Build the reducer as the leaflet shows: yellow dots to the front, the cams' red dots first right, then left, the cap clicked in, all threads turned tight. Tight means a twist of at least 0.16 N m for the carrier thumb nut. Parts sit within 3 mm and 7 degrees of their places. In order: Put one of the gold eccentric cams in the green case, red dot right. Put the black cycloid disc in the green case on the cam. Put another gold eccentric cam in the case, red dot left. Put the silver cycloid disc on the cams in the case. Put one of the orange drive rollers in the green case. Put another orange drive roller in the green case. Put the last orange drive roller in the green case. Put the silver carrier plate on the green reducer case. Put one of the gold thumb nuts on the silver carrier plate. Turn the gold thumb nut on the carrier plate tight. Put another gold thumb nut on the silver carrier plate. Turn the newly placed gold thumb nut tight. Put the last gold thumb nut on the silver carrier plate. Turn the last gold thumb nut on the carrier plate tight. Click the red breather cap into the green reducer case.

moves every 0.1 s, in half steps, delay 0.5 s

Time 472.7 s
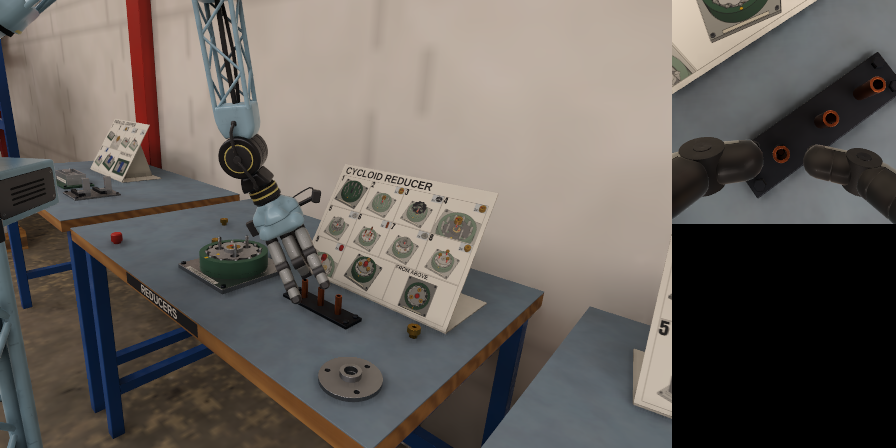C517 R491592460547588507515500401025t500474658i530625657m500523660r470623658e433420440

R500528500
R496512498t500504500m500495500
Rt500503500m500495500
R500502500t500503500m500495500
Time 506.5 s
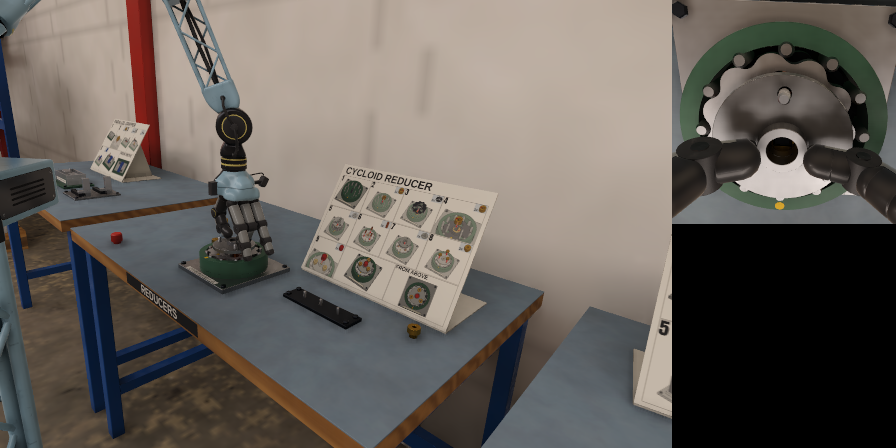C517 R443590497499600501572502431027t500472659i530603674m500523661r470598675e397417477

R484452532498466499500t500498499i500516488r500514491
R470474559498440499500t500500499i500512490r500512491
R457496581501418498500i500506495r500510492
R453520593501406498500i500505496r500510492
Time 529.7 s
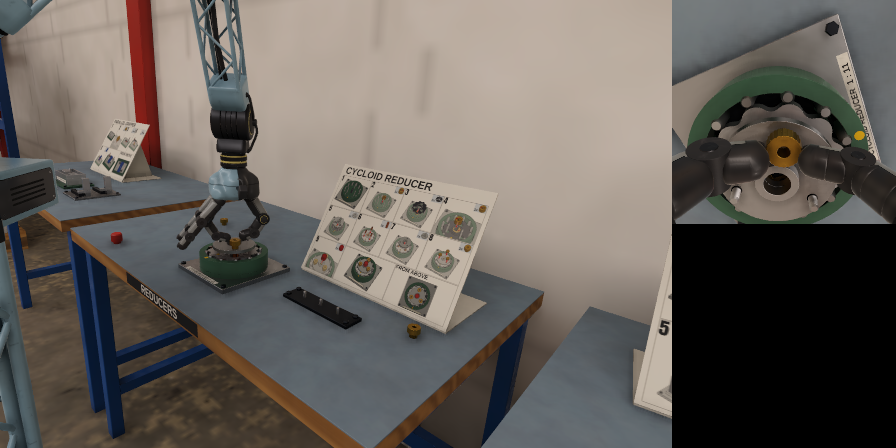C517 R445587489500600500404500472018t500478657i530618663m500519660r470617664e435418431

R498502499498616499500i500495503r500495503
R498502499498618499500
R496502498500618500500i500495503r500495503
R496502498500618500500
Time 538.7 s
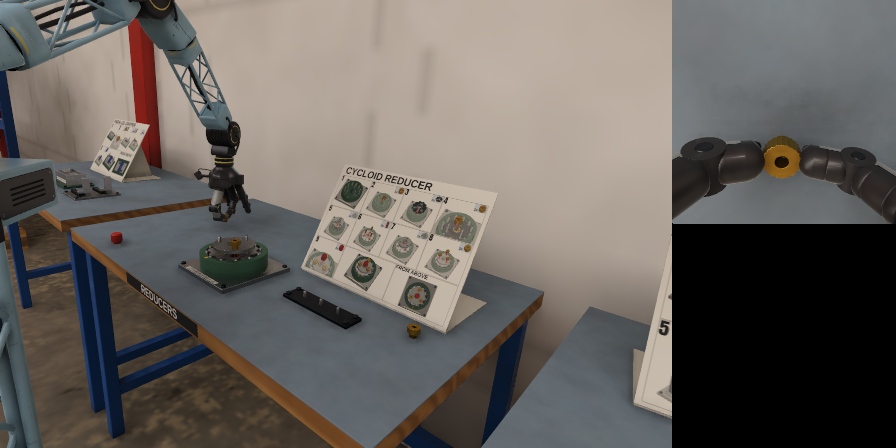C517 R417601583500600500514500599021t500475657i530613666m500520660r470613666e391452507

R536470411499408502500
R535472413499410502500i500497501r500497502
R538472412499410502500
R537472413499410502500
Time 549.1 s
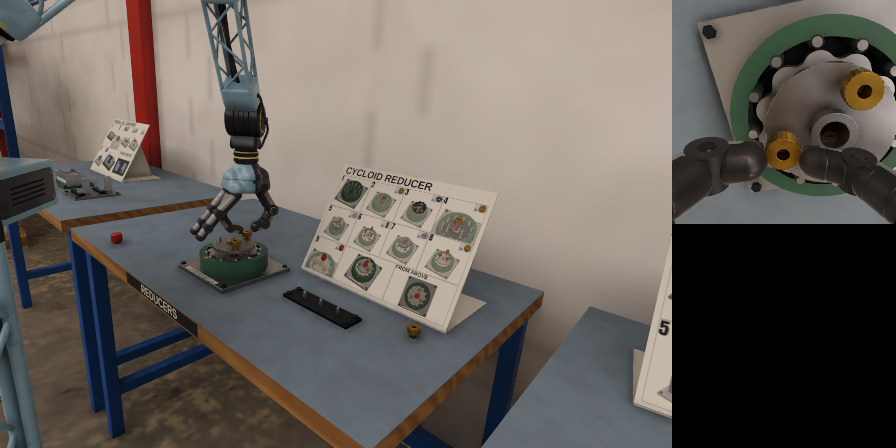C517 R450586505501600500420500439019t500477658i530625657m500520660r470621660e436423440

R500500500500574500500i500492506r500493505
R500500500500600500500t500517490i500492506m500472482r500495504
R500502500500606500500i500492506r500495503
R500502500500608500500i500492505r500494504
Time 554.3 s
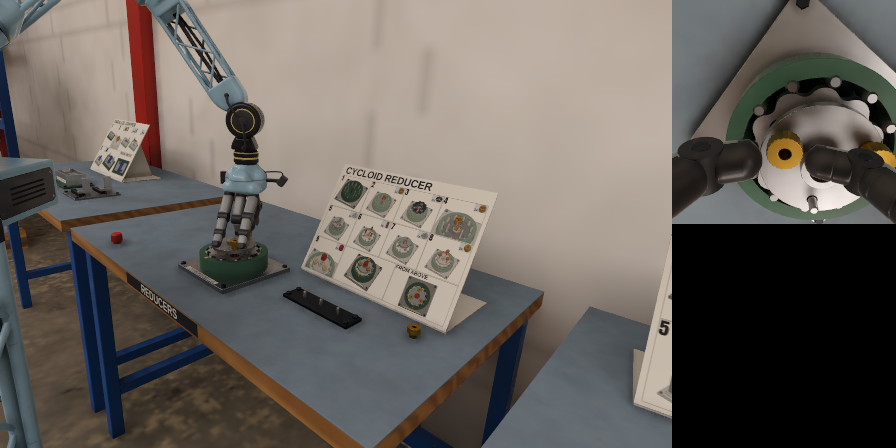C517 R450587505500600500496500400027t500474658i530624657m500524660r470621660e379427494

R498500499499394502500r500501499
R501498498501394503500
R500500500502392501500
R500500500502388501500
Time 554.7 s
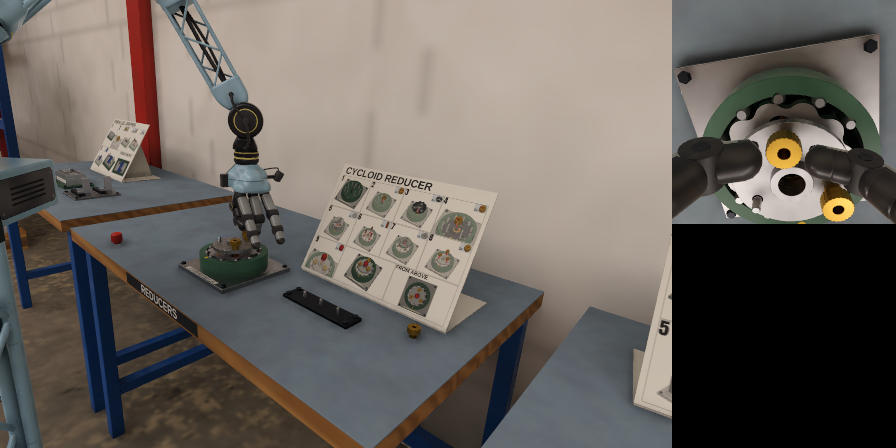C517 R449587505500600500564500423027t500474658i530624657m500524660r470623659e387422487

R500500500500386500500t500501500
R501500498499384502500
R499500497499384502500
R501500498502384501500
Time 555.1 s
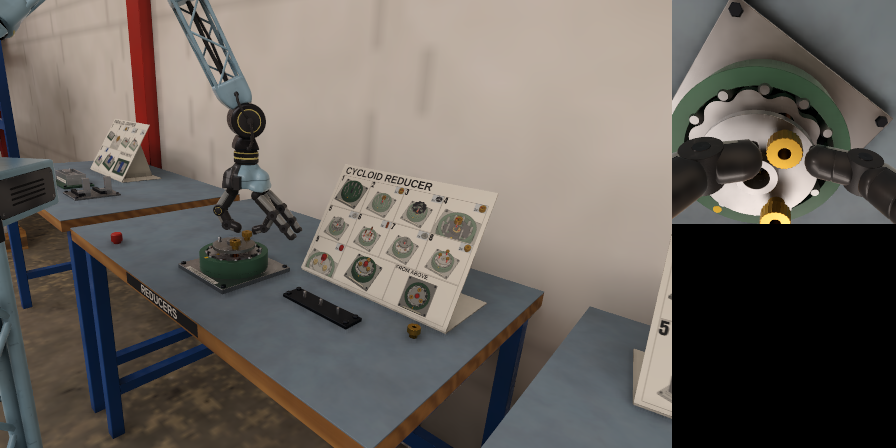C517 R449587505500600500600500493027t500474658i530625657m500524660r470625656e396419479

R500500500502384501500
R500498500499384502500
R500500500499384502500
R500500500501382503500
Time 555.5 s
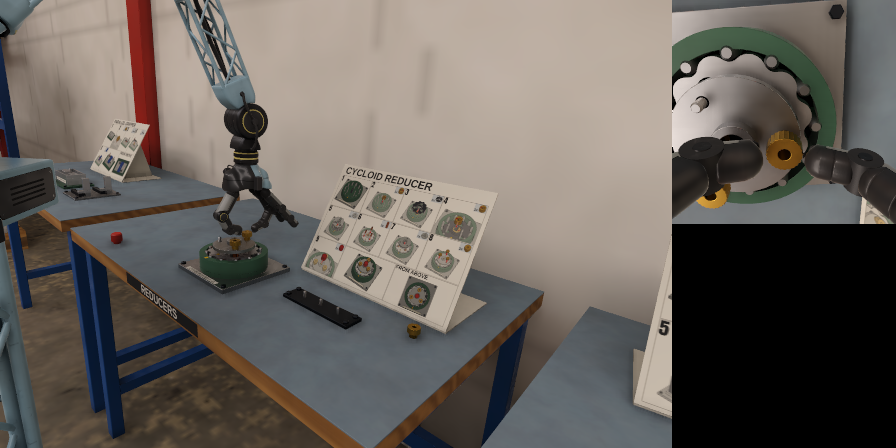C517 R449587505500600499569500572026t500474658i530625657m500524660r470625656e405417471

R501500498502382501500
R500500500502386501500
R497500501500388500500
R500500500500390500500
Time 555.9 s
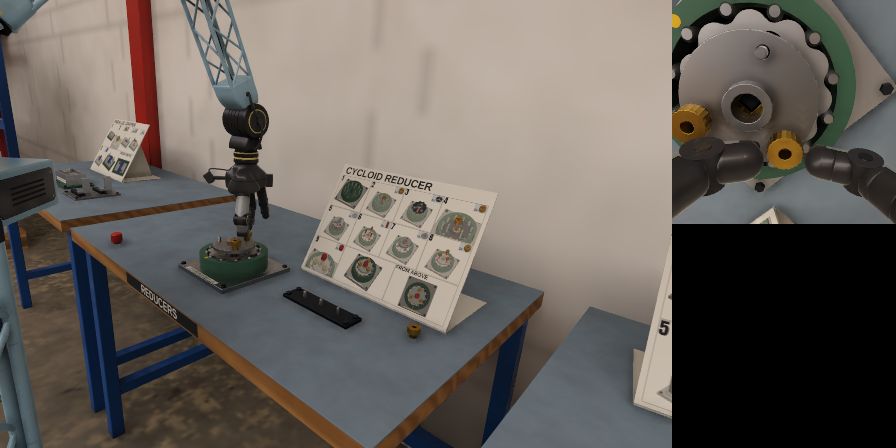C517 R449587505500600499487501599026t500474658i530625657m500524660r470625656e414417462

R500500500501392503500
R501500498501394503500t500502500m500498500
R501500498502396501500t500504500m500495500
R499500502500400500500t500504500
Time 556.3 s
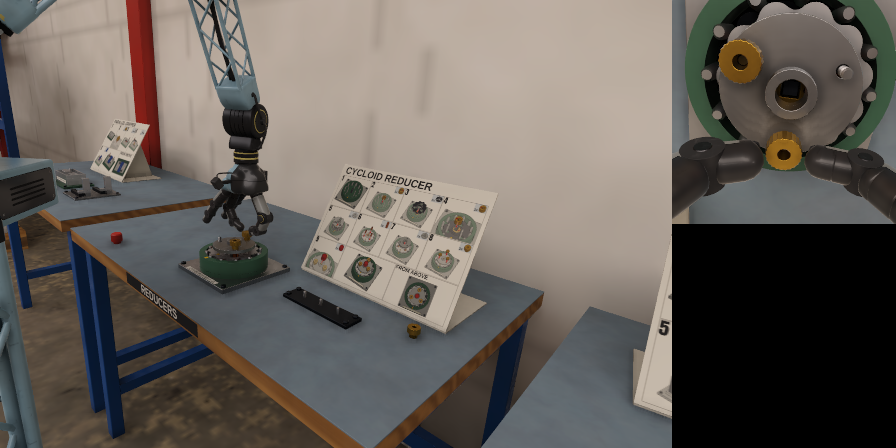C517 R449587505500600500415500553026t500474658i530625657m500524660r470625657e423418453

R499500502500434500500t500504500m500495500
R500500500502474501500t500503500m500495500
Rt500499499m500498499
Rt500506496i500497503m500487493r500496503
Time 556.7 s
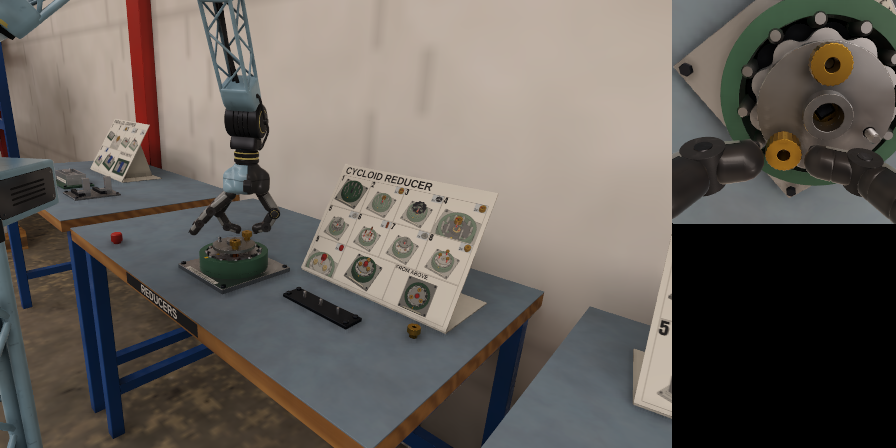C517 R450587504500600500403500474025t500475658i530625657m500523660r470625657e433421444

R500502500t500513492i500495505m500479487r500493506
Rt500517490i500493506m500474483r500493506
R500500500500516500500i500492506r500492506
R500500500498556499500t500518490i500492506m500472483r500492506
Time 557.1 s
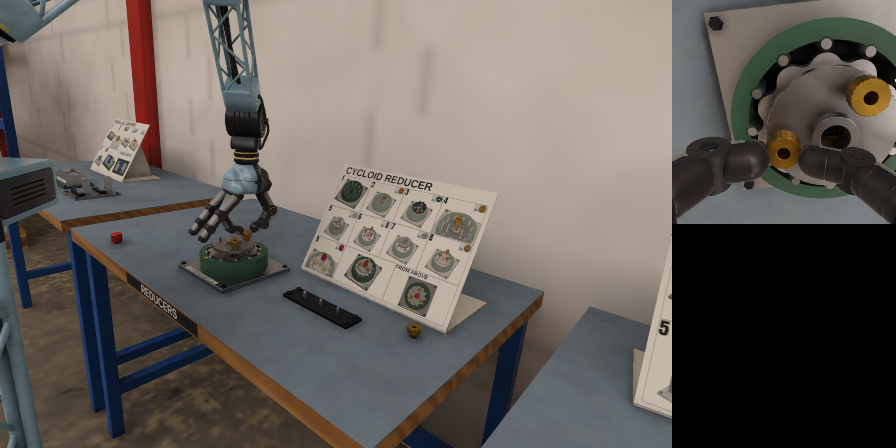C517 R449587505500600500422500438018t500478658i530625657m500519661r470625657e438424439

R500500500498590499500i500492506r500492506
R500500500500604500500i500492505r500492505
R500502500500606500500i500492505m500472482r500492505
R500502500498608499500i500492505r500492505
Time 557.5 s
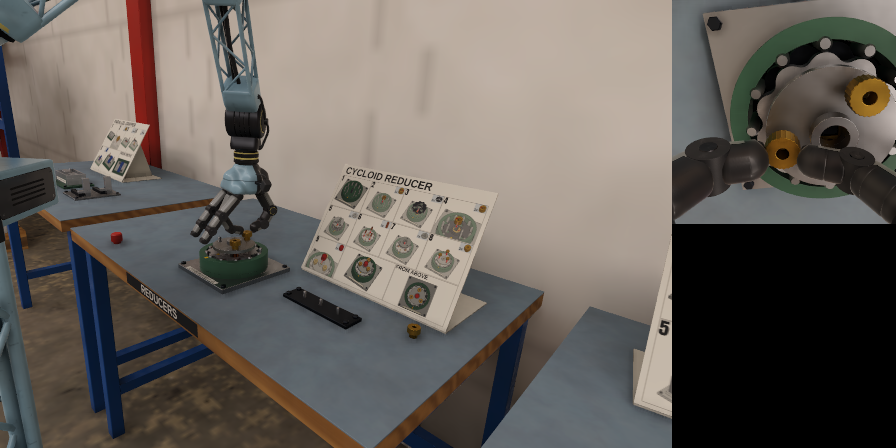C517 R449587505500600500420500440018t500478658i530619661m500519660r470619662e438424438

R500502500498612499500i500492505r500492505
R501502498500612500500i500492505r500492504
R501502498500612500500i500492504
R501502498498614499500
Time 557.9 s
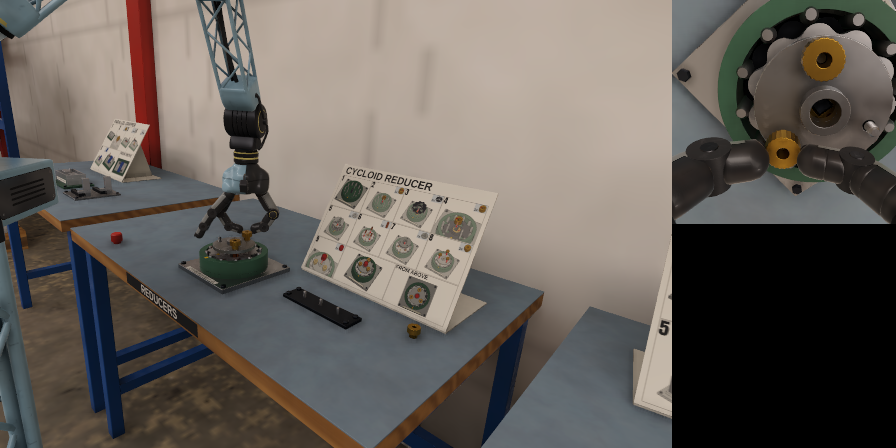C517 R449587505500600500400500501017t500478658i530609668m500519660r470609669e431421445

R501502498498616499500r500496502
R501502498498616499500i500497501
R499502497500616500500
R499502497500618500500
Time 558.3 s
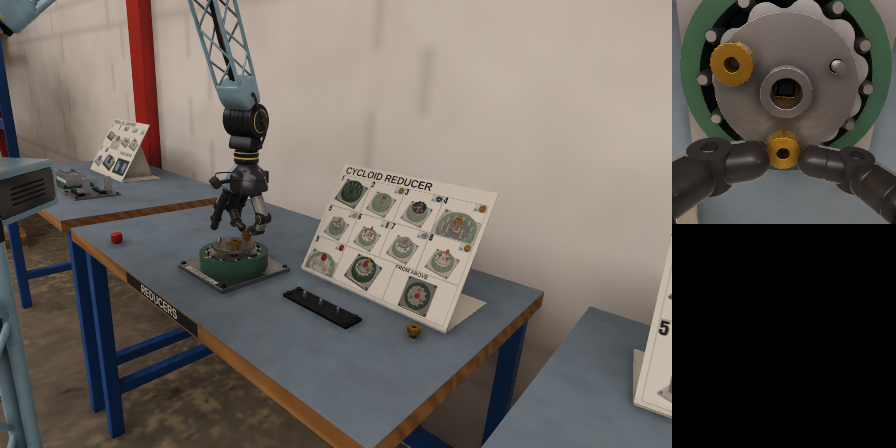C517 R449587505500600500434500575017t500478658i530601674m500519660r470599674e423418454

R499502497498618499500
R499502497498618499500
R499502497498618499500
R499502497498616499500
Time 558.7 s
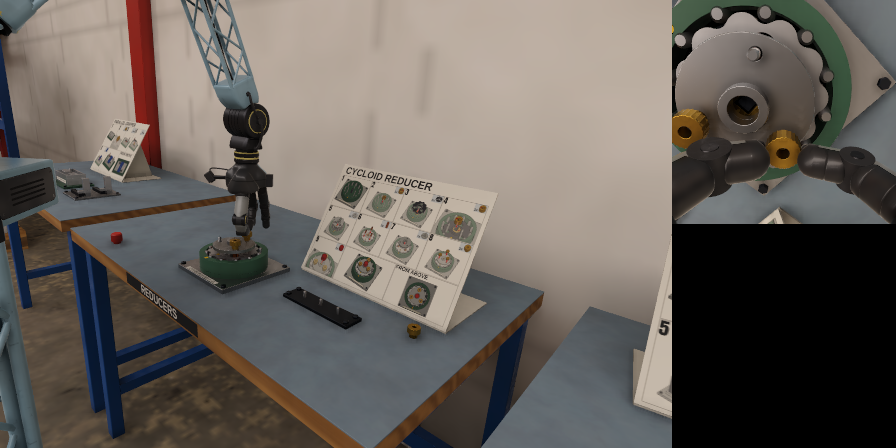C517 R449587505500600500515500599017t500478658i530595676m500519660r470595676e414417462

R498502499498612499500
R498502499498610499500
R498502499501608498500
R498502499499606497500
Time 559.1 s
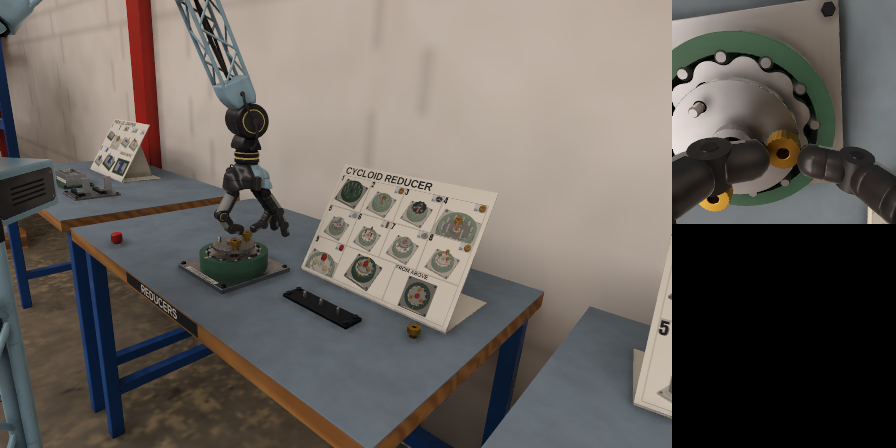C517 R450587505500600500587500550017t500478658i530594676m500519660r470595677e405417471

R498502499498604499500
R498502499498602499500
R500502500500600500500
R499502502500598500500
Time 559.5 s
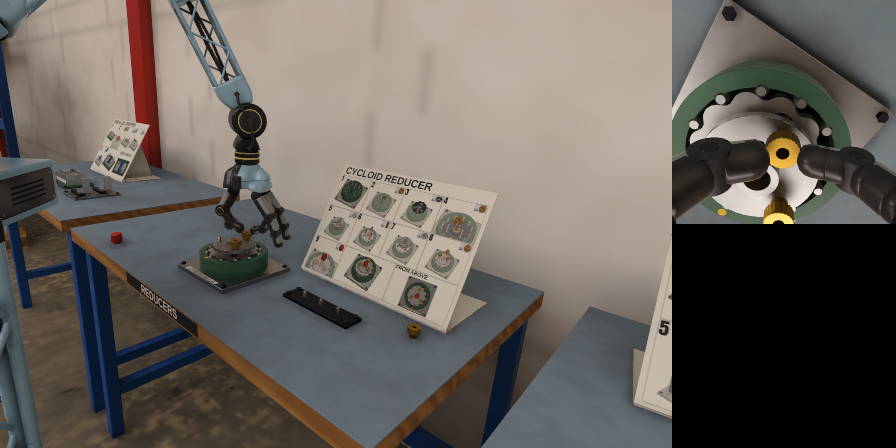C517 R450587505500600500595500468017t500478658i530594676m500519660r470595677e396419480

R499502502498596499500
R499502502498596499500
R497502501498594499500
R497502501500592500500
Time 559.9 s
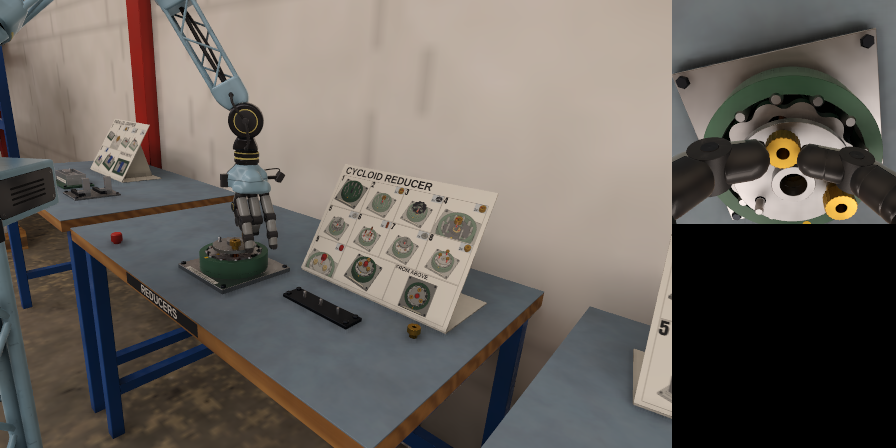C517 R450587504500600500544500410017t500478658i530594676m500519661r470595677e387423488

R499502502498592499500
R499502502498592499500
R501502503500592500500
R502502501500588500500
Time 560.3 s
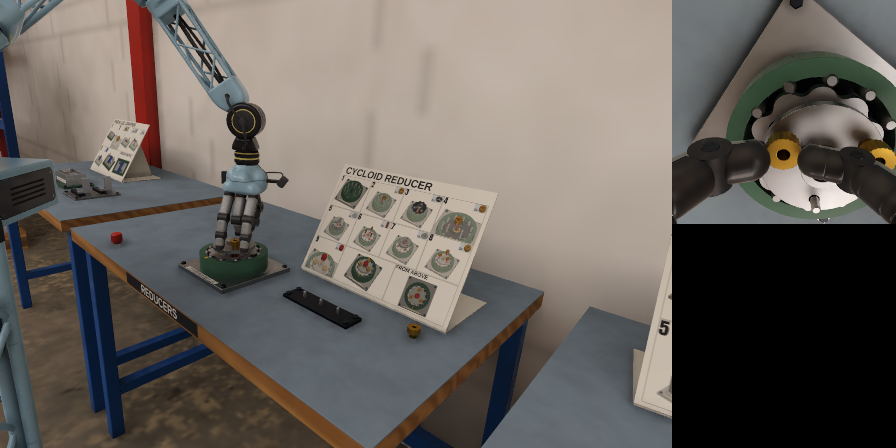C517 R450587504500600500474500404017t500478659i530594676m500519661r470595677e378428495

R502502501498558499500
R501502503498522499500
R501502503500506500500
hold
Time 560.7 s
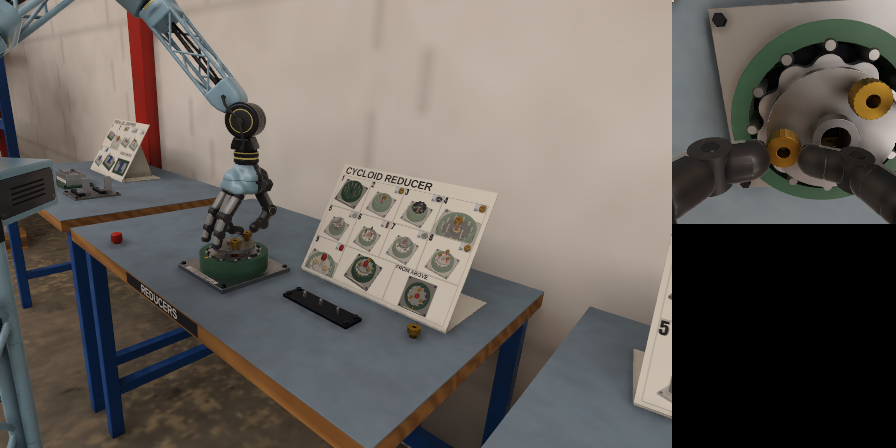C517 R449587504500600500419500442017t500478659i530594676m500519661r470595677e370434502

Rt500514492m500476486
R502502501500500500500t500505497m500490495
R502500501t500499500m500499500
Rm500501500
